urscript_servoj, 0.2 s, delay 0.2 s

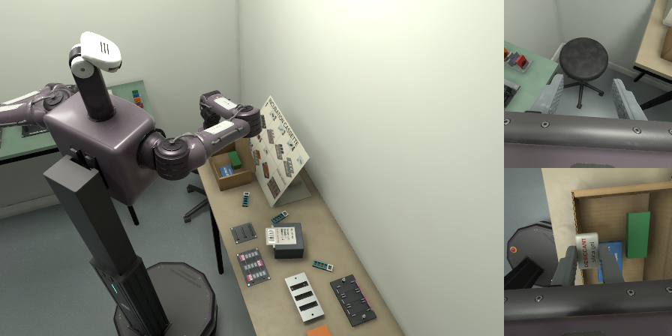R joints 82 18 -106 82 -63 -7 -77, 506 -25 998, 8 10 -99, 77 -64 0, 27. L joints 106 124 -124 126 -31 1 -116, 410 401 1122, 72 -26 -64, -34 -94 1, 61. Torso joints 921. Base. Camera -469 -805 2236, 57 34 -75, 51 -86 0
servoj([1.4312, 0.3096, -1.8454, 1.4252, -1.1043, -0.1153, -1.3400]) # right
rq_move(192) # right
servoj([1.8415, 2.1722, -2.1574, 2.1966, -0.5420, 0.0152, -2.0207]) # left
rq_move(113) # left
set_torso([0.921])
set_base([0.000, 0.000, 0.0000])

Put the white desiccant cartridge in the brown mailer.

servoj([1.4277, 0.2775, -1.8424, 1.3814, -1.0986, -0.1119, -1.3446]) # right
rq_move(205) # right
